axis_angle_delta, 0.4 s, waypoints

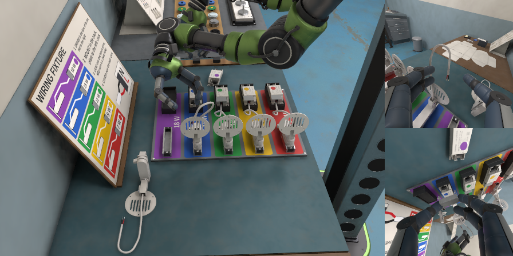R 485 -124 138, -14 63 -76, -98 3 20, 22, tips 0 -20 145, 12 24 147, -12 15 145. L 467 218 206, -56 75 -34, 77 63 10, 53, tips 0 36 145, 12 -34 146, -12 -35 146. Base. Camera 339 898 764, 12 -72 -69, -99 -14 -3

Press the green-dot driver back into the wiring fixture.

right position: 0.0 0.0 0.0; gripper: 0.7; thumb: 0.0 0.7 -0.2; index: 0.0 -1.1 -0.3; middle: 0.0 0.0 0.0
left position: 0.0 0.2 0.1; rotation: 0.87 0.27 0.41 0.8; gripper: 5.3; thumb: 0.0 -0.2 0.0; index: 0.0 0.2 0.0; middle: 0.0 0.2 0.0
base: 0.0 0.0 0.0
